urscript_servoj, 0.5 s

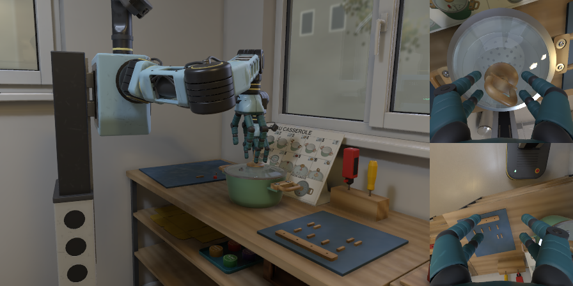R joints 72 78 -59 132 -84 103 143, 354 -279 289, 0 0 -100, 0 100 0, 65, tips 19 -41 131, 19 40 131, -19 40 131, -19 -40 131. L joints 77 9 -81 64 -104 91 -37, 542 19 175, -1 0 -100, -2 -100 0, 64, tips 19 40 131, 19 -40 131, -19 -40 131, -19 40 131. Torso joints 746. Base. Camera -91 -1147 446, 37 92 -16, 93 -37 1
servoj([1.2506, 1.3580, -1.0244, 2.2974, -1.4669, 1.7898, 2.5017]) # right
rq_move(107) # right
set_thumb([0.019, -0.041, 0.131]) # right
set_index([0.019, 0.040, 0.131]) # right
set_middle([-0.019, 0.040, 0.131]) # right
set_ring([-0.019, -0.040, 0.131]) # right
servoj([1.3515, 0.1513, -1.4083, 1.1116, -1.8181, 1.5887, -0.6519]) # left
rq_move(108) # left
set_thumb([0.019, 0.040, 0.131]) # left
set_index([0.019, -0.040, 0.131]) # left
set_middle([-0.019, -0.040, 0.131]) # left
set_ring([-0.019, 0.040, 0.131]) # left
set_torso([0.746])
set_base([0.000, 0.000, 0.0000])

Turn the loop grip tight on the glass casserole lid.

set_index([0.019, 0.041, 0.131]) # right
set_middle([-0.019, 0.041, 0.131]) # right
servoj([1.3106, 0.1456, -1.3426, 1.1181, -1.8854, 1.6207, 0.6724]) # left
set_index([0.019, -0.041, 0.131]) # left
set_middle([-0.019, -0.041, 0.130]) # left
set_ring([-0.019, 0.041, 0.131]) # left
set_base([0.000, 0.000, -0.0002])
